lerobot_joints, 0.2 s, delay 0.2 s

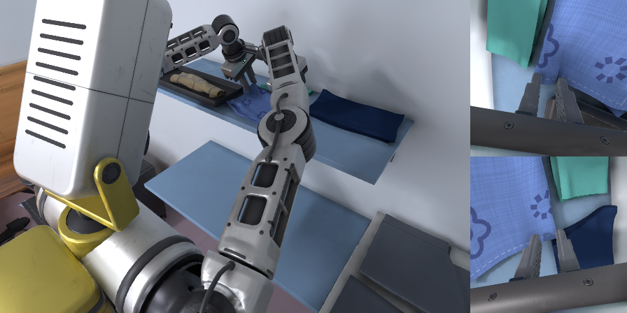R joints 111 -11 -97 29 -89 83 -45, 638 21 485, 47 -4 -88, 88 -7 47, 21. L joints 107 26 -86 59 84 -82 -61, 650 193 484, 48 -4 -88, -88 6 -48, 21. Torso joints 484. Base. Camera -29 -334 873, 58 52 -63, 65 -76 -3
{"right_j1.pos": 111.4, "right_j2.pos": -11.5, "right_j3.pos": -97.5, "right_j4.pos": 29.4, "right_j5.pos": -89.5, "right_j6.pos": 82.7, "right_j7.pos": -44.6, "right_grip.pos": 19, "left_j1.pos": 106.8, "left_j2.pos": 26.5, "left_j3.pos": -86.1, "left_j4.pos": 58.8, "left_j5.pos": 83.5, "left_j6.pos": -82.4, "left_j7.pos": -61.4, "left_grip.pos": 19, "t1.pos": 483.9, "forward.pos": 0.0, "left.pos": 0.0, "turn_left.pos": 0.0}

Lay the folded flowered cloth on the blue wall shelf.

{"right_j1.pos": 115.0, "right_j2.pos": -13.8, "right_j3.pos": -94.8, "right_j4.pos": 23.7, "right_j5.pos": -86.2, "right_j6.pos": 90.0, "right_j7.pos": -49.4, "right_grip.pos": 26, "left_j1.pos": 110.7, "left_j2.pos": 25.4, "left_j3.pos": -84.4, "left_j4.pos": 56.8, "left_j5.pos": 86.7, "left_j6.pos": -90.9, "left_j7.pos": -61.9, "left_grip.pos": 26, "t1.pos": 483.9, "forward.pos": 0.0, "left.pos": 0.0, "turn_left.pos": 0.0}
